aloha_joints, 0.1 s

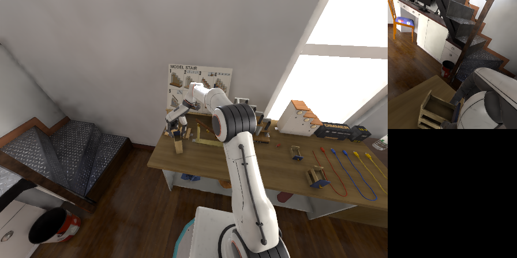R joints -24 43 69 8 99 -122, 538 372 111, -24 -8 -97, -35 94 1, 20, tips 21 38 176, 21 96 177, 9 62 100, -14 57 89, -30 56 80. Torso joints 450. Base. Camera 22 172 718, 69 12 -71, 18 -98 0
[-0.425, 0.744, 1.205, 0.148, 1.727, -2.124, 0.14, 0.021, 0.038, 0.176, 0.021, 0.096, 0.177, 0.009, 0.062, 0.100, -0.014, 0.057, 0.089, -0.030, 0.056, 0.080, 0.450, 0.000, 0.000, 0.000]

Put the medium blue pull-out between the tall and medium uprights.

[-0.416, 0.679, 1.273, 0.180, 1.684, -2.068, 0.03, 0.023, 0.059, 0.170, 0.024, 0.076, 0.172, 0.009, 0.062, 0.096, -0.014, 0.058, 0.085, -0.029, 0.057, 0.077, 0.450, 0.000, 0.000, 0.000]
